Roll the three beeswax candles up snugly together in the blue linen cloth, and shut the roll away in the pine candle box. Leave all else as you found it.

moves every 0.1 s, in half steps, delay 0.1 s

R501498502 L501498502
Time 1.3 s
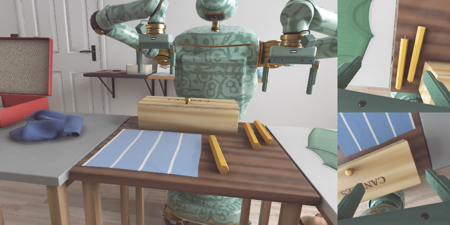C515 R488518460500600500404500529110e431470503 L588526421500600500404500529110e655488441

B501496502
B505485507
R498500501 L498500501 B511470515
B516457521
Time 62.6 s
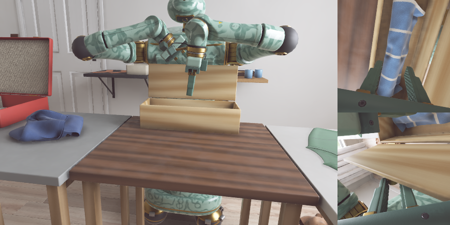C515 R524515488570571500429570504020e416496488 L519534455491599512516490598040e595488455

L510496474500494498500
R501504496502500500500 L521494446498488498500
R501504486508504499500 L536492416497480496500
R499502474512510498500 L550490402495472495500
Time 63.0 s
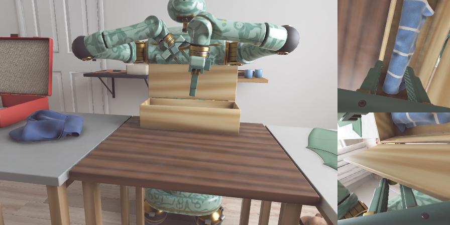C515 R524515488571571500429570504020e416496488 L522533448492599510510491599040e596487455

R499500460516520497500 L576488403495468493500
R497502448520528498500 L601488419495466493500
R493504440525532502500 L622488442495466493500
R493510436527536505500 L629490461493468493500
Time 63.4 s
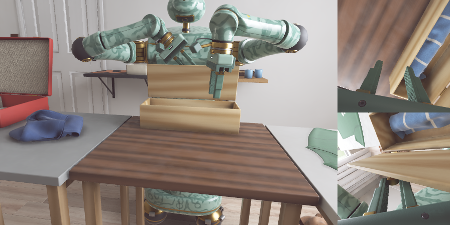C515 R523515479571570499432570522020e415497488 L540531430494600506486493599040e605486458

R490518431530538511500 L633490470493468493500
R489524429533538516500 L629492473495468493500
R488532431534534520500 L616492477497472494500
R487538437530530523500 L598494481497478494500
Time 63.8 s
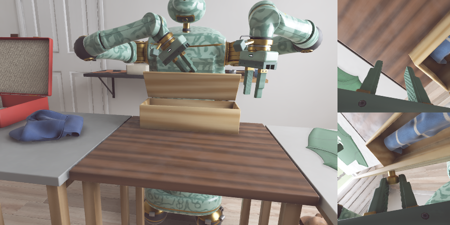C515 R521519465564577498436555554020e418496486 L567529423498600501464498593040e622485467

R489540447529526523500 L571494485497484494500
R490540457527522524500 L543496492499490496500
R492538467522514522500 L520498496500496498500
R495534474520510519500
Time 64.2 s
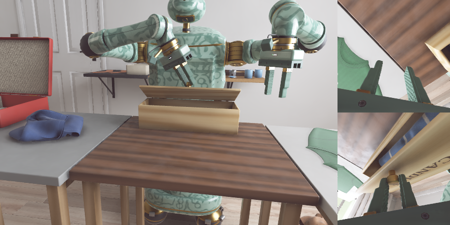C515 R519528455550586506439530573020e426493482 L580528421500600500454500589040e629485472

R496528480515508516500
R495524485511506514500
R496520491508504513500
R499516494508502509500
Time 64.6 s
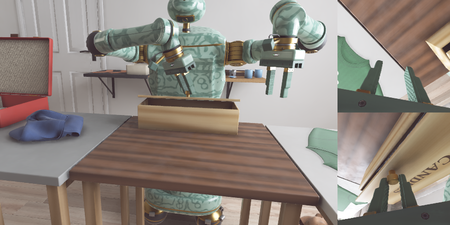C515 R518534451540591514440515579020e433492479 L581528420500600500454500589040e629485472

R499512496507502507500
R499510496505502505500 L500498502
R500506498503500504500
R500504498503500504500
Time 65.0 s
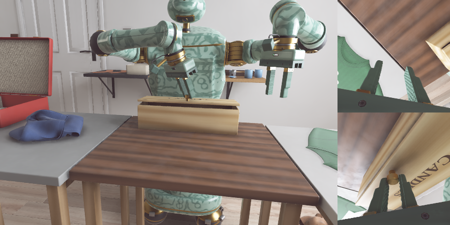C515 R518537450536592518440508580020e437492478 L581528420500600500454500589040e629485472

R500504498
R500504498500500502500
R498504498500500502500
R498502498502500502500
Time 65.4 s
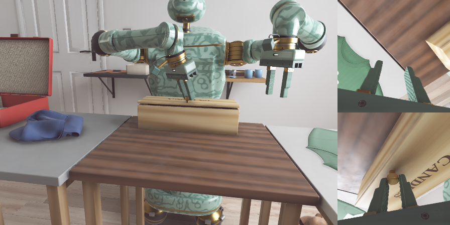C515 R518538450534592520440505580020e438492477 L581528420500600500454500589040e629485472

R500502500502502502500
R500502500
R500504500500500502500
R500504500503500504500
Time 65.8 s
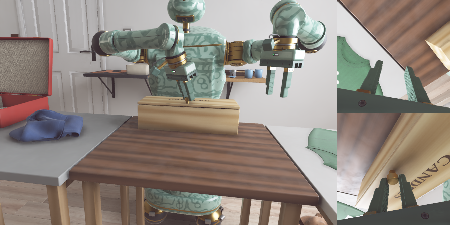C515 R518539449533592521440503580020e439492477 L581528420500600500454500589040e629485472

R500502500
R500502500500500502500
hold
hold
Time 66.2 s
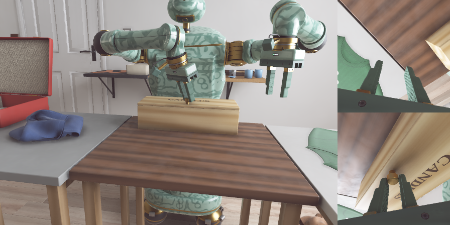C515 R518539449531592522440501580020e440491477 L581528421500600500454500589040e629485472

R498502500500500502524
R496502501
hold
R496494501
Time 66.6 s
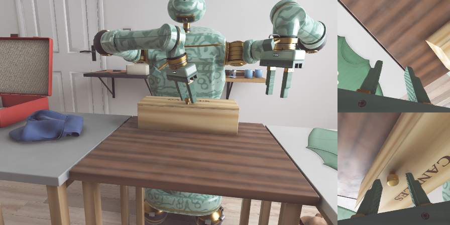C515 R518540449531593522440500580044e440491477 L581529420500600500454500589040e629485472

R491474497
R484452491500500502500
R469440487501500504500
R452440492499498506500
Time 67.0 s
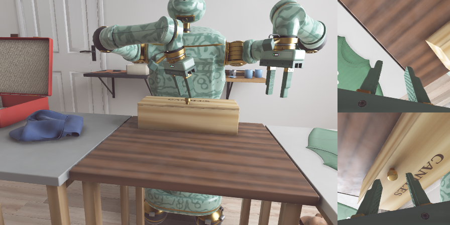C515 R515533448530593522440500580044e440488477 L581528420500600500454500589040e629485472

R425452501498496513500
R402468511499494518500
R391476515498492521500
R389478516498492523500
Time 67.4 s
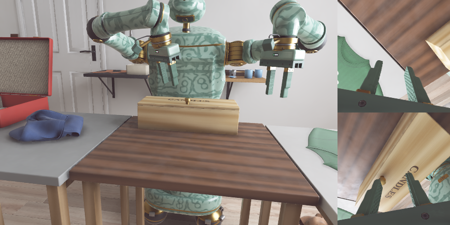C515 R498525448520595522438495578044e434479481 L581528420500600500454500589040e629485472

R397480516498494521500
R411484514499494518500
R433488510499496514500
R454490506500496510500
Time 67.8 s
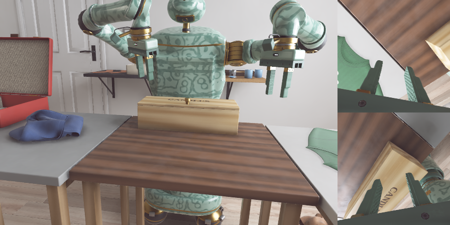C515 R478521451506598521436488576044e424471489 L581528420500600500454500589040e630485472

R476494504
hold
hold
hold
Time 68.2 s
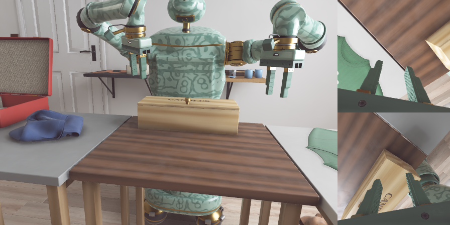C515 R474520451503598521435486575044e421469491 L581528420500600500454500589040e630485472

R500500502
hold
hold
hold
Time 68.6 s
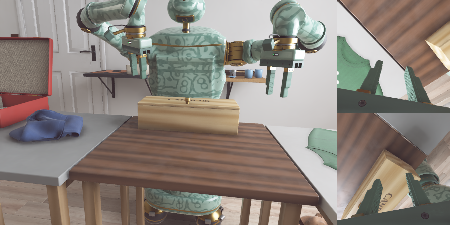C515 R474520451503598521435486575044e421469491 L581528420500600500454500589040e629485472

hold
hold
hold
hold
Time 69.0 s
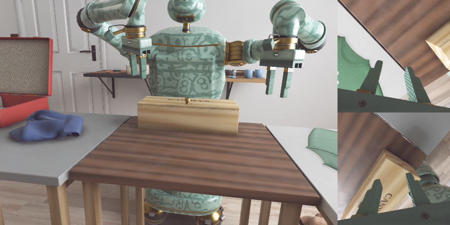C515 R474520451503598521435486575044e421469491 L581528420500600500454500589040e629485472

done
